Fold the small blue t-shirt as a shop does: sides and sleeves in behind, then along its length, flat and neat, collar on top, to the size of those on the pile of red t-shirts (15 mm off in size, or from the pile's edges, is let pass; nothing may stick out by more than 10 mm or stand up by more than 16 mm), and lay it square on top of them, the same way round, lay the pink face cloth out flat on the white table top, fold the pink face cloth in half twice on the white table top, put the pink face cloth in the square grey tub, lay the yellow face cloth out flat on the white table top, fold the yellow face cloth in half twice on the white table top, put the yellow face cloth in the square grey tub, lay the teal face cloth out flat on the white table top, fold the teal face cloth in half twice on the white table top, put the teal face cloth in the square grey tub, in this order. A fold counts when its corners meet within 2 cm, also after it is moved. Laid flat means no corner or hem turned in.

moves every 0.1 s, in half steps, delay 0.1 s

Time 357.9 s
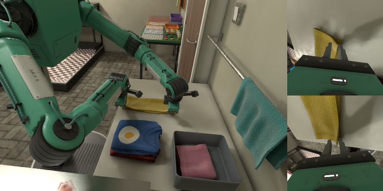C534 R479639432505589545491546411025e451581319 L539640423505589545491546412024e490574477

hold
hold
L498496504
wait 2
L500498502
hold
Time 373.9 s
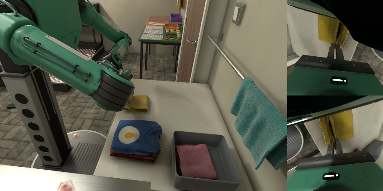C534 R485636431553584491583446486007e480566351 L487637454552583482416554509006e466590557

R498508500 L498508500
hold
hold
hold
hold
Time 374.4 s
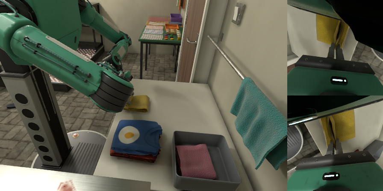C534 R485638431554584491583445486007e480567351 L487638454552584482416554508006e465591557

R496498500500500500506 L496498500502500500507
R492496500500500500522 L492496500502500500522
R490494500 L490494498
R490494500 L488492501
R488494501502500506500 L488494501500500504500
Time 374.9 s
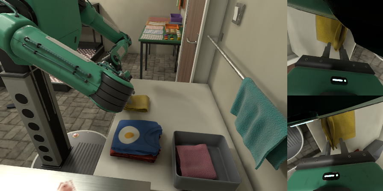C534 R484637431554584491583446486029e480567351 L486638454552584482416554509028e465591556

R488496501503500512500 L488496501500500510500
R488498501503500514500e502488492 L488498499503502514500
R490500500503500512500e502490492 L488498499503502514500
R492498500500500508500
R496498498500500504500
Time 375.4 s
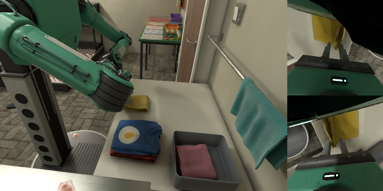C534 R481637432545589493588454485029e480566350 L483637455544588483412546510028e466590556

L498498500
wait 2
R498500500
hold
R498502500
hold
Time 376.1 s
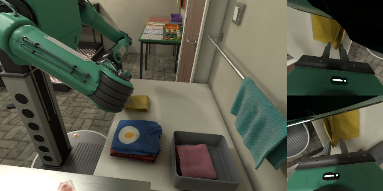C534 R481637432544589492588455485029e480566349 L483637455543588483411545510028e466590556

hold
hold
R494498498500500506500 L496500500500500508500
R492498498503500512500 L492500500503500514500
R490500500503500518500 L490498500503502518500
R488502501503500520500 L488498499503502520500
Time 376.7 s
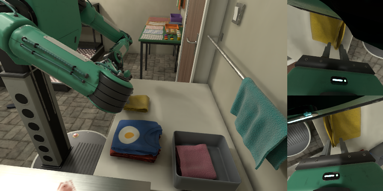C534 R480637432541591493590459485029e479566348 L482638455539591484409541510028e467589556

R486502499505500522500 L488500501503502522500
R486502499505500524500 L486500501505504524500
R484502499505500524500 L486500501505504524500
R484502499503500524500 L486502501503502524500
R484504497503500524500 L486502501503502522500
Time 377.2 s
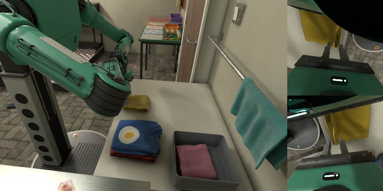C534 R478638432523597496596476484029e478566344 L480638455522597486404523514028e470588555

R486504499503500522500 L484504501503502520500
R486506499503500516500 L484506501503502518500
R486508499503500512500 L486508501503500512500
R490506498 L490504500502500506500
R494500498 L494498500e506494500
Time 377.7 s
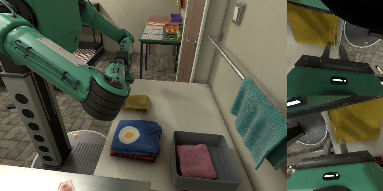C534 R474640432504600499599496484029e476567341 L476639456503599489401504516028e470587554

R496490498 L498490502
R496478498 L498480504
R498470500 L498472506
R502464500 L500466506
R502462500e510474500 L502464506
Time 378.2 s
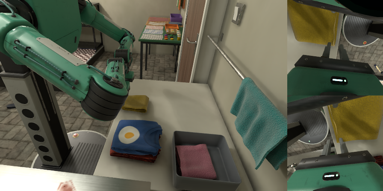C534 R473636431504600499599496484029e476565341 L475636456502599489401503516028e472585555

R504464502 L504466508
R506468502 L506470508
R506474502 L506474506
R504484500 L502484502
hold
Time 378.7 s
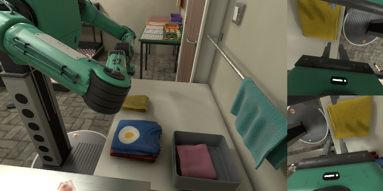C534 R475628432503600499599496484029e478560341 L477628458502599489401504516028e473582556

R498498498
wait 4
R498498500
hold
hold
R510496502500500502500 L502496504498498500500
R520494503500500506505 L504494510498496502500
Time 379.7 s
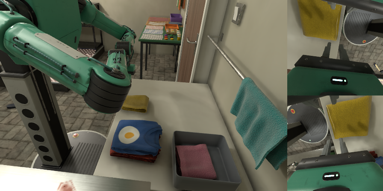C534 R475627432503600499599497484029e479559341 L477628458502599489401504516028e474581556

R528494505502500508500 L507494514498494502500
R532496507502498508500 L509494516498494502500
R538498506502498508500 L509492516498492502500
R542496508502498510508 L511490520498490502504
R544496508500498510500 L511490522496490502500
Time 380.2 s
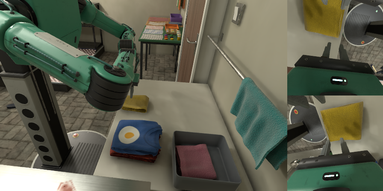C534 R483626433497600500599503485034e479558341 L479626462500599487401502511028e472580561

R546498510500498510504 L511490522496490502500
R548498510503498512500 L513490523496490502500
R550500510503498512500 L515488523498490502500
R555506512503498512500 L513490523498488502500
R557512513502498510509 L513488521496488504500
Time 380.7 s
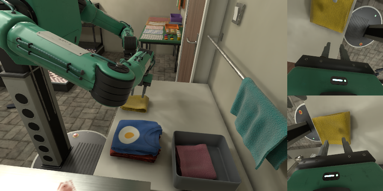C534 R497626436485599502598515487046e481558346 L484624469499599484400499501032e468576568

R546516510500498510500e510504534 L513488523496490504500
R530520507500498508500e507506530 L513490523496490502500
R516528503500500506500e503512522 L511490520496490502500
R506534500 L509490518498490502500
R502538498 L511490516498492502500
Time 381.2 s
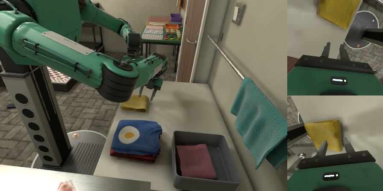C534 R507632439476597502596524488055e483560353 L487622475498598481401496491032e464572574

R500538498502500500500 L509492516498492502508
R498536500 L507494514498494502500
R496530500 L504494510498496500500
R498516498500500500500 L502496504500498500500
hold
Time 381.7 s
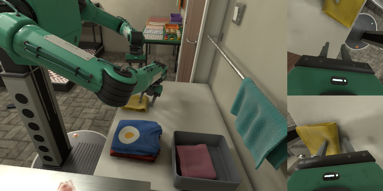C534 R507642439476597503596524488055e482565355 L490620479498598479401495485040e461570578

L498498498
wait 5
L498498496
hold
hold
hold
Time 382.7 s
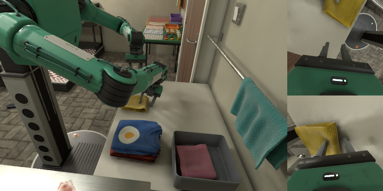C534 R507642439476597503596524488055e482566355 L490620478498598479401495485040e462570577

R494500500500500502492
R490500500500500506485
R488500501500500508500
R490498498502500508494
R490498498502500510500
R490498498500500510495
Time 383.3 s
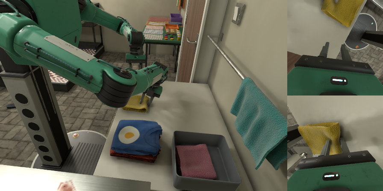C534 R506642439472596503595529488034e481567356 L490620478498598479401495485040e462570577

R492498500500500506500
R492498500500500502494
R492498500
R492500498500500500495
R492498498
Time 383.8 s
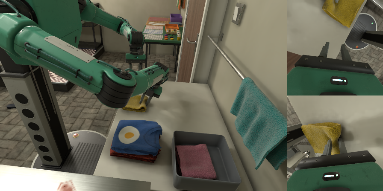C534 R504641439466594504593534489024e481567356 L490620478498598479401494485040e462570577

R492498498500500500493
R492498500
hold
R494500498
R496500498500500500492
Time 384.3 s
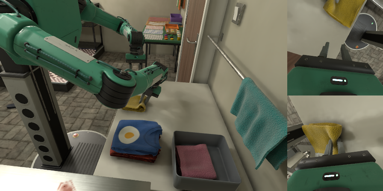C534 R503641439466594504593534488017e481567356 L490620478498598479401494485040e462570577

R496500498500500500492
R496500498500500500494
R496500498500500500494 L498498498
R498500498500500500494
hold
hold
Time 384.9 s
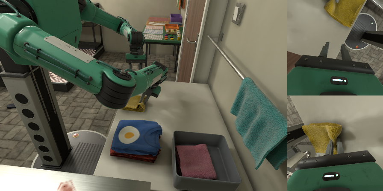C534 R502641439466594504593534488012e481567356 L490620478498598479401494485040e462570577

R496488498502500502500
R494474498502500504500
R494464498500500506500
R494458498500500508500e508480500
R494454498502500508500
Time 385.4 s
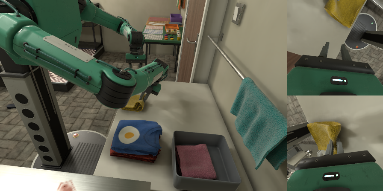C534 R502636439463593504592537488011e481566355 L490620478498598479401494485040e462570577

R496452496502502508500
R500448494500504508500
R504446494500508506500
R506446494500508506500
R508448490502508506500
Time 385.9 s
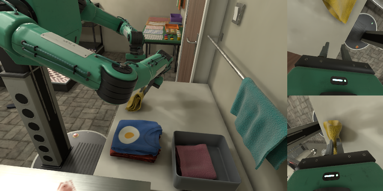C534 R502623438458590507589543485011e483561353 L490620478498598479401494485040e462570577

R509450488502510504500
R511454487500514504500
R515458485500516504500e501478484
R521464481500518502500
R523468477500518502500
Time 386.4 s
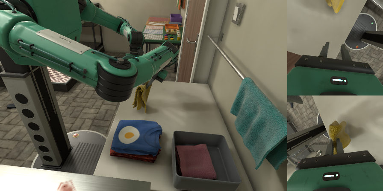C534 R505612436456589512586546476011e483556348 L490620478498598479401494485040e462570577

R523470477500516502500
R523474477500514500500
R521478481500512500500
R511488487
hold
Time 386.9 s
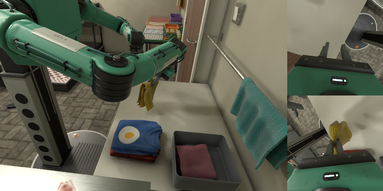C534 R512604430457588518581547464011e482552344 L490620478498598479401495485040e462570577

hold
hold
hold
hold
hold
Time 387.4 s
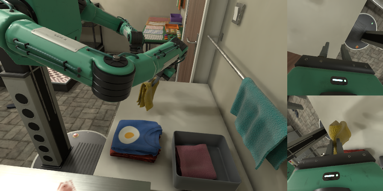C534 R512604430457588518581547464011e482552343 L490620478498598479401494485040e462570577

hold
hold
hold
hold
hold
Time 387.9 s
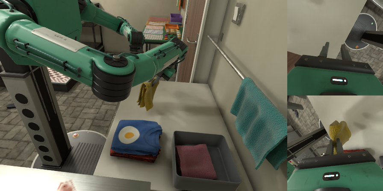C534 R512604430457588518581547464011e482552343 L490620478498598479401494485040e462570577

hold
hold
hold
hold
hold
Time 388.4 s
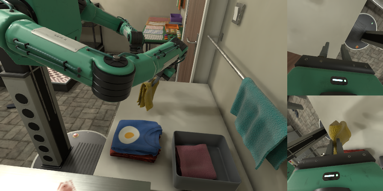C534 R512604430457588518581547464011e482552343 L490620478498598479401494485040e462570577

hold
hold
R507490488502508502500
R517482477504514504500
R525478469504518504500
R525478467504518504500
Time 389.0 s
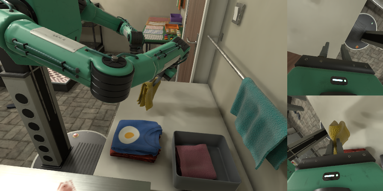C534 R514603428457588522578548461011e481552341 L490620478498598479401494485040e462570577

R528476463504520506500
R530476461504522506500
R532476457504524506500
R534474452504526506500e489488474
R534476448504526508500e489486474
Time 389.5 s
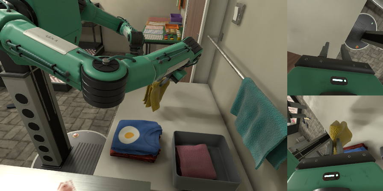C534 R522597418458584533568553449011e478551335 L490620478498598479401494485040e462570577

R536478448506528508500
R536484446506528508500
R534486444506530508500
R533490442508530506500
R533492442510530506500
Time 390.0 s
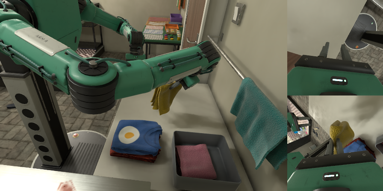C534 R532592404462580548549561438011e474549327 L490620478498598479401494485040e462570577

R531496441512530505500
R531496439512530505500
R531496439512530503500
R531496439512532503500e481504477
R527496441512530505500e481502479
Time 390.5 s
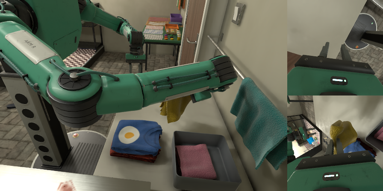C534 R541591389474572564529569434011e468552319 L490620478498598479401495485040e462570577

R525496441512530505500
R523498441510530504500
R523498441510528504500
R519500443512524503500
R518500447512522501500
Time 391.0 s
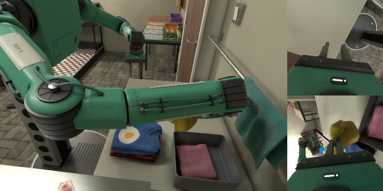C534 R548591373491564576509577437011e461553313 L490620478498598479401495485040e462570577

R514508447510518502500
R512512449508516502500
R510516456508514500500
R508516460508514500500e496506498
R506516464508512500500
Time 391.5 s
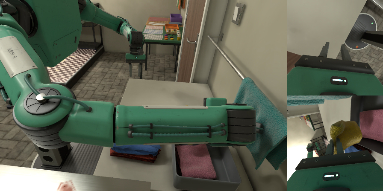C534 R553593359503557582498582443010e458556310 L490620478498598479401495485040e462570577

R505514468506510500500
R501508480
R500500494500504500500
R498498502500502500500
hold
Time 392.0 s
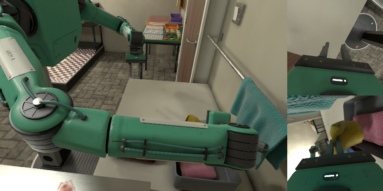C534 R554597352509553584494585447010e456558309 L490620478498598480401495485040e462570577

hold
R498496500
hold
hold
hold
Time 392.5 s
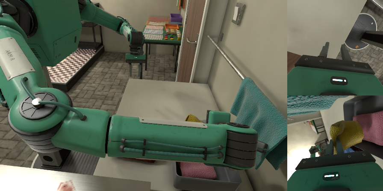C534 R554597352509553584494585447010e456558309 L490620478498598479401495485040e462570577

hold
hold
hold
hold
hold
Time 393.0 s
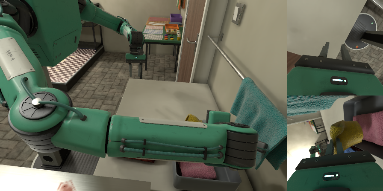C534 R554597352509553584494585447010e456558309 L490620478498598479401495485040e462570577

R498498502
R498502506494500502500
R498506508486500503500
R499506512482500503500
R499508512478500501500
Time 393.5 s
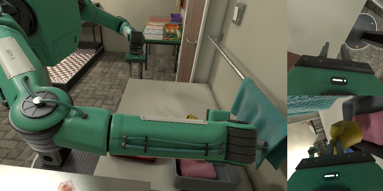C534 R554598353508557582494582443010e456557309 L490620478498598480401495485040e462570577

R499510512476500501500
R499510512474500503500
R499514514474500503500
R501512518472500503500
R499514518470500503500
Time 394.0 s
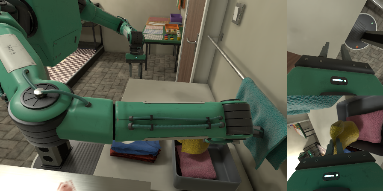C534 R555601356507573568492568427010e458553309 L490620478498598480401495485040e462570577

R499514520470500501500e521474511
R499516526472500501500e525482517
R501516532474500503500e525484523
R501516524476500503500
R498510506476500503500
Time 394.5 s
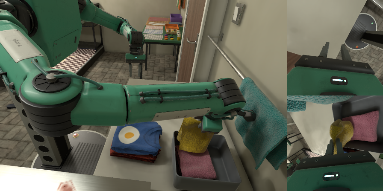C534 R555605362505587549491550414010e462548312 L490620478498598479401495485040e462570577

R493506482478500503500
R494502464480500501500
R494504454484500501500
R492506458486498501500
R494506462488498501500
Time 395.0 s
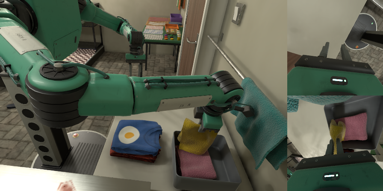C534 R555608358503595531490531406010e464545313 L490620478498598479401495485040e462570577

R494504466490500500500
R494506466
R493508468496500500500
R493512472
R495512476500500500500
